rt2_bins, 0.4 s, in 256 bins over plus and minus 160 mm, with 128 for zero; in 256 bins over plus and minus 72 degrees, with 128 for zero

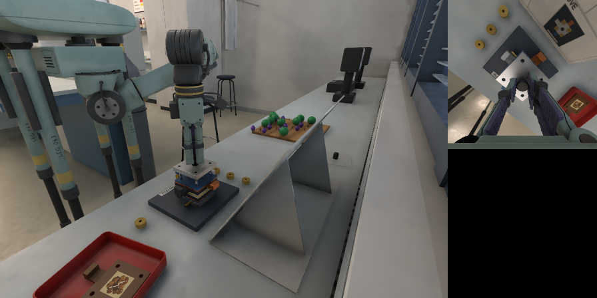R 606 -2 141, 0 0 -100, 70 -71 0, 20. Base. Camera 953 -372 386, -52 75 -42, 82 57 -1

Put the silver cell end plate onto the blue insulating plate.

0 128 128 122 128 128 128 254 128 128 128
